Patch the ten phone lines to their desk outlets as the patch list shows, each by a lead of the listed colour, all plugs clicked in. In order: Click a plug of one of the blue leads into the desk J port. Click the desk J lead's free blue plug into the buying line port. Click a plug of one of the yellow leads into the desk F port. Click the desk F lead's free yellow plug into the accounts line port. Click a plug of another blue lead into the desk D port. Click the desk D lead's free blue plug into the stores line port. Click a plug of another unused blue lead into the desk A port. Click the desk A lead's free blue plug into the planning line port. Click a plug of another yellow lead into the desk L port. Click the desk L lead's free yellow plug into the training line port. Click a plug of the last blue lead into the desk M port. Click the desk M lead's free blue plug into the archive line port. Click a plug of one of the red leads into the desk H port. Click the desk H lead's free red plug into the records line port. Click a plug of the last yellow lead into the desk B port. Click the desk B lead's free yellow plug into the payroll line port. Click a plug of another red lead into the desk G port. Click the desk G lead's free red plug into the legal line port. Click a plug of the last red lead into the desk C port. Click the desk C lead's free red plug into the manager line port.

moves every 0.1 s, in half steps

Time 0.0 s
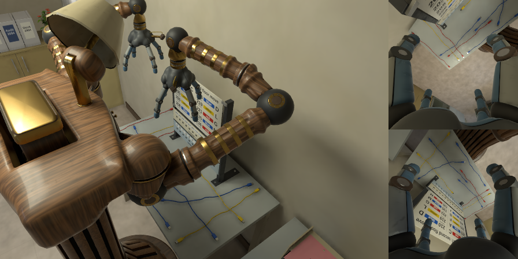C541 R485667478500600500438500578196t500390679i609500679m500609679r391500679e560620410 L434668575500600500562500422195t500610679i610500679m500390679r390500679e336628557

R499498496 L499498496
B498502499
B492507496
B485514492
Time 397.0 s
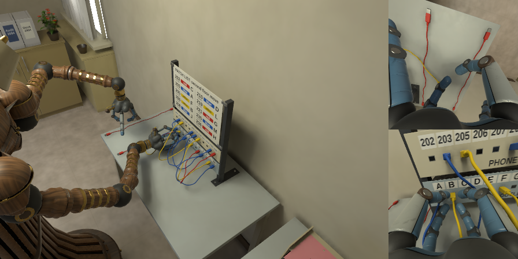C541 R471794573583503555532579447029t500476679i528500679m500524679r472500680e415765432 L389783591500600499400500492021t500520662i644500659m500479663r354500657e286692590

Ri498499500r501499500
Rr502499499
R496496496t500497500i501499499m500504500r499500499 L497494497
R486496489t500496500i503500499r497500499 L497484497
R475494477m500504500 L500468497
R456492465i503500500e499522473 L500438497
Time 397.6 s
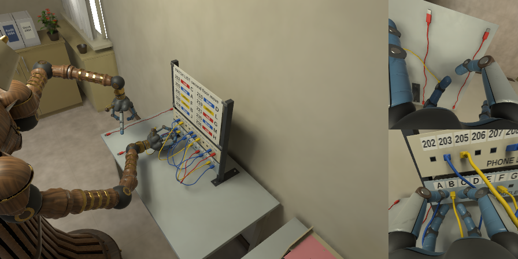C541 R468793571583504555532579447036t500472679i529500678m500527678r471500678e415767430 L389780591501600499400500492021t500520662i644500659m500479663r354500657e286690589

R441488458e496528467 L503416503
R429474455r499501501e492530466 L520424528501508501500
R425458456e490526470 L540454557501516501500
R426440460i499500501r500500501e492520477 L557504576500522500500
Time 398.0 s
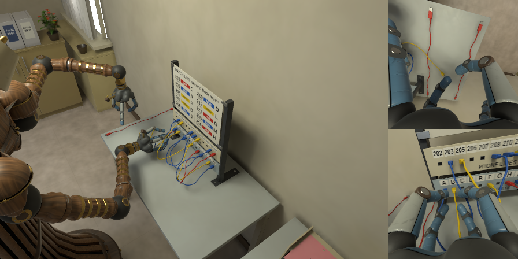C541 R455789563583504556532579447037t500472679i530500678m500528679r470500679e414774420 L392766595500600500400500497021t500520662i644500659m500479663r354500657e290683590

R428422462r501500500e493514484 L562548585500524500500
R434404462i498500500r502500500e497508492 L564568586501524501500i502500498
R441390458t500497500i502500500m500503501r498500500e503502494 L565572579503522500500
R449388446503496494500t500493500i506500500m500506501r494500500e507504482 L572580552504518499500
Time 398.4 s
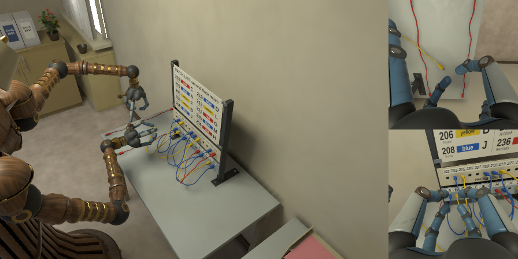C541 R438768554583504556532579447038t500471679i529500679m500529679r471500679e414777416 L408778616499600498401500516021t500520662i644500659m500479663r354500657e308692592

R456398436506492492500t500494500m500506500e510512462 L575582521504512499500
R476440436507488490500e497530441 L559564497i503500497
R494480443507486490500 L537540489506502497500
R499496448507484490500 L524528484
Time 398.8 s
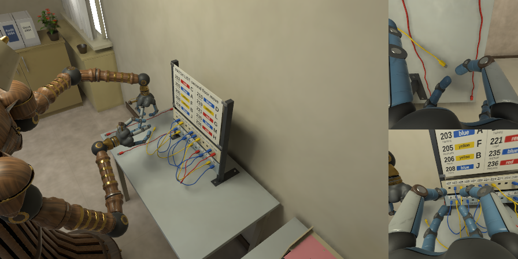C541 R432754541577498564540579453050t500465679i535500679m500534679r465500679e414783403 L421792618499600499402500522021t500520662i644500660m500479663r354500657e323700591

R499498451507484490500 L523528486
R500500452507484490500e517508421 L525530486
R503502449508482489500e550486422 L521530487
R506506446508482489500e572468422 L514526492
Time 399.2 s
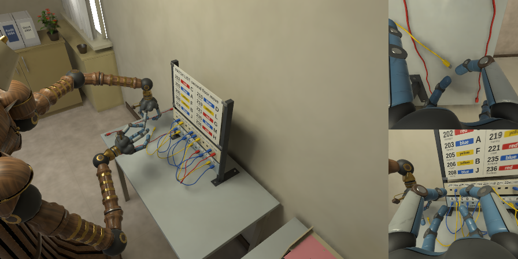C541 R431754531568489573552577464050t500465679i535500679m500535679r465500679e417785384 L426799616500600500402500522021t500520662i644500660m500479663r354500657e328705590

R507510445507482490500e583454425 L508526492
R507510445506480489500e578448425 L507526493
R507512445506480489500e558454422 L507526493
R507512436507478487500e551452409 L506524494
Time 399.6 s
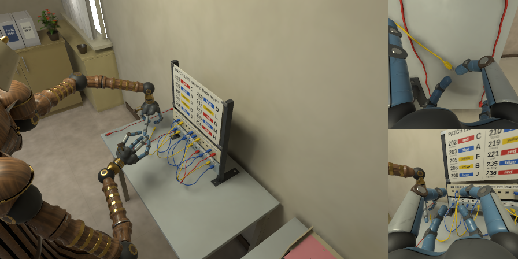C541 R432756519555480581563574476050t500465679i535500679m500535679r465500679e432776366 L429805615500600500402500522021t500520662i644500660m500479663r354500657e330708589

R508514421508472486500e552438391 L501524496
R510516417508470486500e550432394 L499522496
R507514436506476489500e535442425
R504508462504484493500e523462460
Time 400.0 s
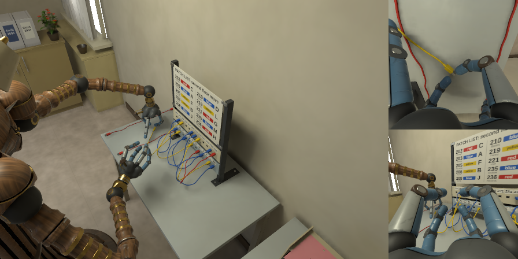C541 R432759504536471589573569493050t500465679i535500679m500535679r465500679e441763344 L429810614500600500403500522021t500520662i644500660m500479663r354500657e331711588

L499498501
hold
hold
hold
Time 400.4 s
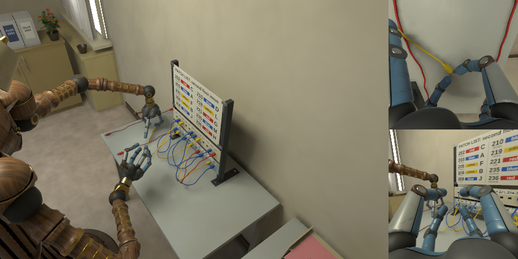C541 R432759502533470589574568496050t500465679i535500679m500535679r465500679e442761342 L429810615500600500402500522021t500520662i644500660m500479663r354500657e331711588

hold
L497496497
R500500497 L497496497
hold
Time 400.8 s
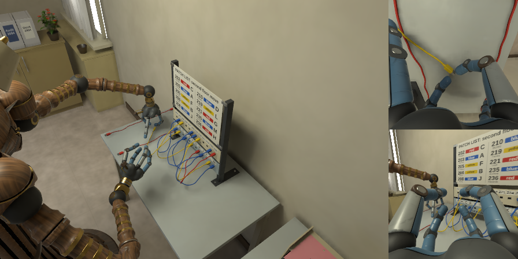C541 R433759502533470589574568496050t500465679i535500679m500535679r465500679e442761342 L429810614500600500403500522021t500520662i644500660m500479663r354500657e331711588

hold
L506508497
L513520496
L514528494500500503500
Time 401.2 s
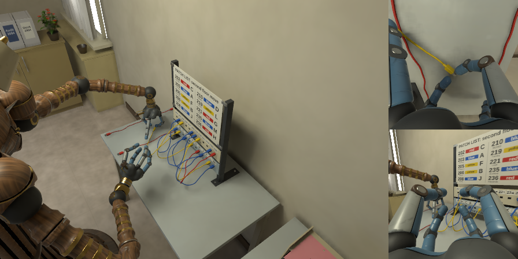C541 R433759502533470589574568496050t500465679i535500679m500535679r465500679e442761342 L431813614500600500402500522021t500520662i644500660m500479663r354500657e333713587

L514528494e534514489
L508524494e525510492
L503516497
L500512497
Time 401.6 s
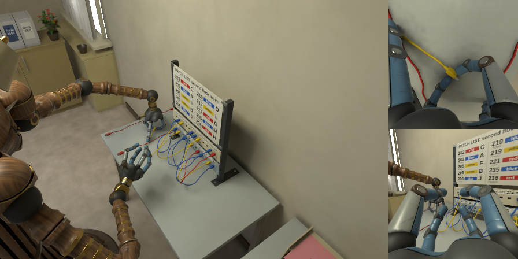C541 R433759502533470589574568496050t500465679i535500679m500535679r465500679e442761342 L432818614499600500402499522021t500520662i644500660m500479663r354500657e337715586

L497512497t500498501i502500498m500503500
Lt500496501m500505500
L499504496t500495500m500505500
Lt500495500m500505500
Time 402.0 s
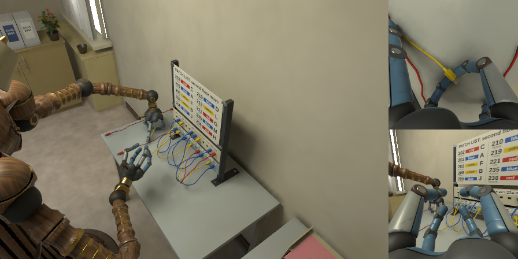C541 R433759502533469589574568496050t500465679i535500679m500535679r465500679e442761342 L432819614499600499402499522012t500516663i644500659m500484663r354500657e338716585

Lt500499500m500505500
Lt500497498i501500499m500505497r501500501
Lt500492495i497500502m500511493r505500504
Lt500489493i493500506m500514489r508500507
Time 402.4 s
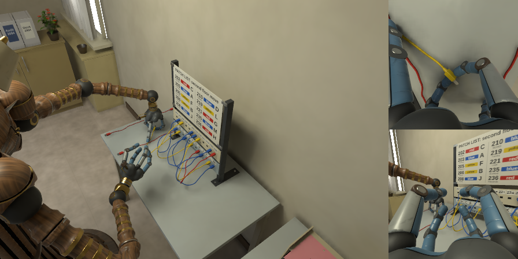C541 R433759502533470589574568496050t500465679i535500679m500535679r465500679e442761342 L432820614499600498402499522007t500514663i643499660m500487662r357500660e338716585

Lt500490493i490501508r508500506
Li489501509r508500506
L499502499i488500509r508500506
L499494499i489500508r508500506
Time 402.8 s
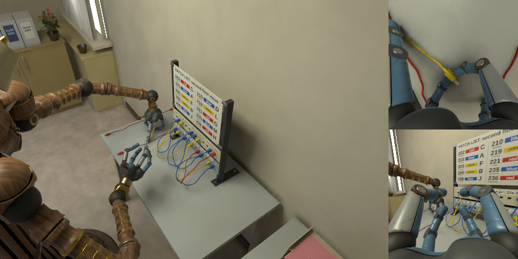C541 R433759502533469589574568496050t500465679i535500679m500535679r465500679e442761342 L432819614499600499403499522006t500513663i640500663m499487661r361500664e338716585

L499480499
L500462497i492500506r508500506
L500444497i492500505r508500505
L499416496i492500505r508500505e490454510
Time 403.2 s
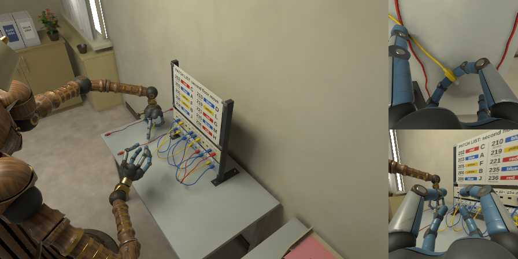C541 R433759502533470589574568496050t500465679i535500679m500535679r465500679e442761342 L432810614499600500403499522006t500513663i629500671m500487661r372500671e336712587

L496394493e490440513
L484382484i495500503r506500503e477434514
L469384469e456442513
L441410446e431450513
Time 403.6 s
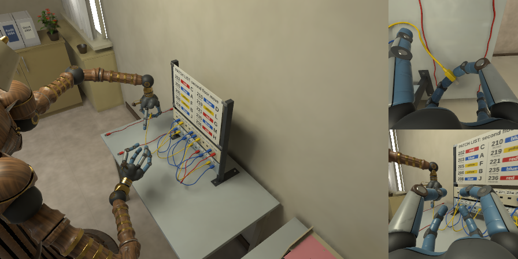C541 R433759502533469589574568496050t500465679i535500679m500535679r465500679e442761342 L427785609500600501402500522006t500513663i623500674m500487661r379500675e328698590

L422440422500502500500i498500501r504500502e414464510
L445454400504504499500e441466506
L489450384507504499500
L530450380510506499500i499499500r503500501
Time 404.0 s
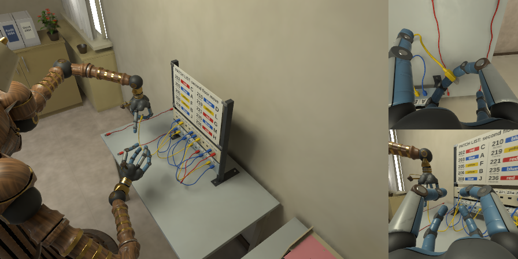C541 R432759502533469589574568496050t500465679i535500679m500535679r465500679e442762342 L419775587502600507403500525006t500513663i621500675m500487661r382500676e314689592

L557450384513506499500e566466496
L568452387514506497500i498500501e592464490
L568452390514508497500i497500501r501500500e598464484
L565454390514508497500e599472480
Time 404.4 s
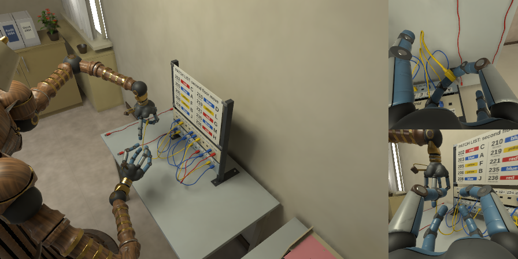C541 R433759502533469589574568496050t500465679i535500679m500535679r465500679e442761342 L432766566505598517404500529006t500513663i619500676m500487661r384500677e331681590

L565452393516506496500e603468473
L559456401513506496500i498500501e600470467
L550462417511506497500e586476467
L534472441508504497500e564484473
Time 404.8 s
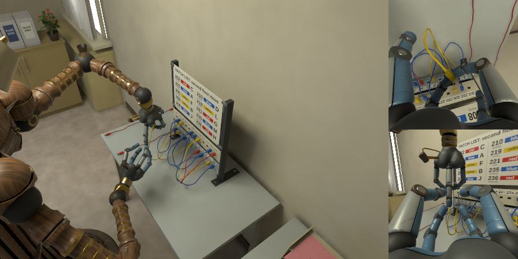C541 R433759502533469589574568496050t500465679i535500679m500535679r465500679e442761342 L445756544509596528406499533006t500513663i616500677m500487661r385500677e352674583

L520484463e541494482
L508492483501502499500
L501496496
hold
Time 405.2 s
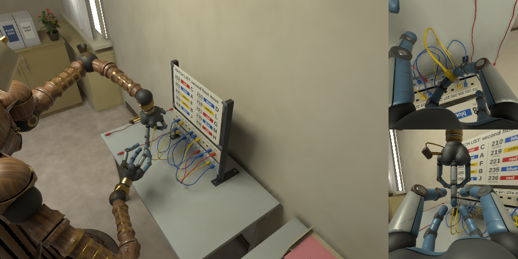C541 R433759502533469589574568496050t500465679i535500679m500535679r465500679e442761342 L447754541510595529406499534006t500513663i616500677m500487661r385500677e357672580

hold
hold
hold
L499500499
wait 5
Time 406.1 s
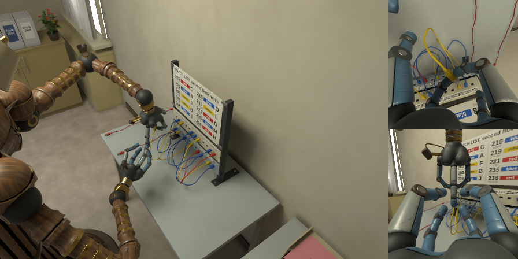C541 R433759502533469589574568496050t500465679i535500679m500535679r465500679e442761342 L447755541510595529406499534006t500513663i616500677m500487661r385500677e356672580

R503492508501500499500t500504500i496500500m500497500r504500500 L494502489
R510484524t500505500i494500500m500495500r506500500 L492506477
R514478542t500505500i494500500r506500500 L489508469
R520478554t500505500i494500500m500495500r506500500e511502551 L487510465
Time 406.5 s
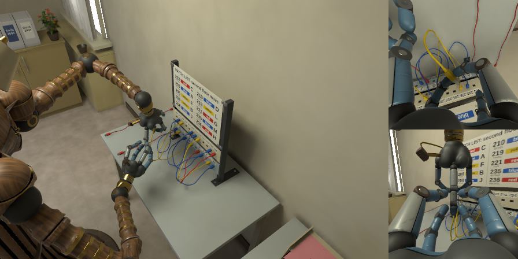C541 R435756508533469589574567497042t500470679i530500679m500531679r470500679e443762347 L446756537510595529406499534006t500513663i616500677m500487661r385500677e358673580

R520494557t500504500m500495500e510502555 L489510469
R517506551t500503499i495500498m500496499r505500498e503506551 L490506476
R513510541t500507497i488500495m500490496r511500495e500508542 L494502486
R510506533t500501500i499500500m500499500r500499500e501504535 L496498493
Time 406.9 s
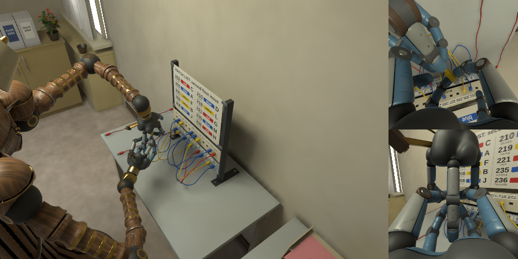C541 R439757519533468589574567497030t500476678i523500677m500525678r477500677e444763357 L444758532510595529406499534006t500513663i616500677m500487661r385500677e360674579

R507500524i503500501r497500501e503502525
R504496516t500499501i502500502m500502502r498500502e503500517
R501496507t500504501i497500501m500497501r503500501e501498510
Rm500496500e501498504
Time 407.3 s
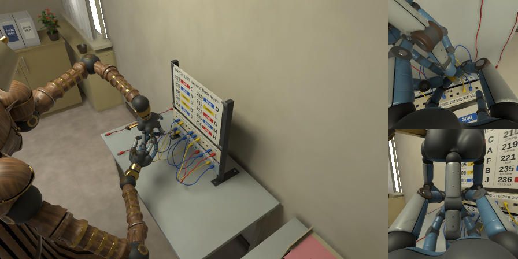C541 R441757524533469589574567496028t500477679i523500679m500524679r477500679e445763361 L444758532510595529406499534006t500513663i616500677m500487661r385500677e360674579

Rt500505500i495500500m500495500r505500500
R499498496t500506500i495500500m500495500r505500500
Rt500506500i494500500m500495500r505500500
Rt500505500i494500500m500494500r505500500
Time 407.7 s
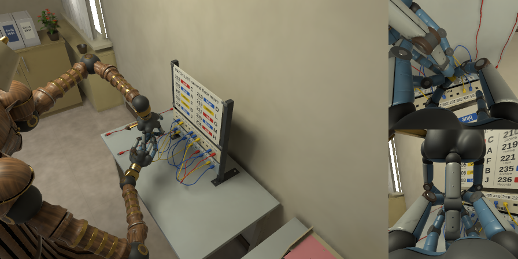C541 R441757523533469589574567496015t500484679i517500679m500518679r482500679e445763361 L444758532510595529406499534006t500513663i616500677m500487661r385500677e360674579

Rt500506500i494500500m500494500r501500500
Rt500506499i494500499m500499499r500500499
Rt500504497i494500496m500494496r507500496
Rt500505496i492500494m500490494r510500495
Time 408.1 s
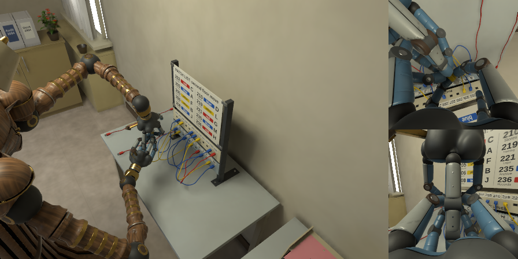C541 R441757523533469589574567496010t500488680i513500680m500517680r483500679e445763361 L444758532510595529406499534006t500513663i616500677m499487661r385500677e359674579

Rt500506496i491500494m500488494r511500495
Rt500505498i493500497m500490496r509501497 L500498497497500500500
Rt500506497i492500496m499490495r510501496 L500498497487500504500
Ri491500495m499489494r510501495 L499498499475500508500
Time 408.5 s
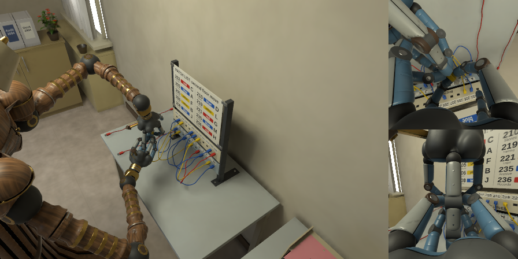C541 R441757523533469589574567496007t500488679i511500678m501515679r486499679e445763361 L444758532508596525406499534006t500513663i616500677m499487661r385500677e359675580

Rt500507496i489500494m499488493r511501494 L497498500463500511500
Rt500508496i489500494m498487493r512501494 L497498500458500514500t500493495m501510493e477546514
Rt500508495i488500493m498486492r513501492 L499498499462500513500t500498498m501504498
Rt500509495i487499492m497486492r514501492 L500498497472500508500t500501500m500499500
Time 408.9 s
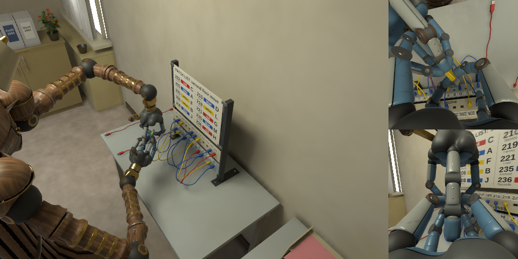C541 R441757523533469589574567496003t500491677i510500678m502513678r488498678e445763361 L444758531498600497406499535007t500514663i616500677m499487662r385500677e353684583

Rt500508495i486500491m498485491r515502491 L500496497483500506500t500501500
Rt500509495i485500491m498484491r516502491 L499494496492500503500t500501499m500498499
Rt500508495m498485491r515502491 L499486496t500502499m500498499
L500472500t500505499i506500497m501495500r494500497e506482497
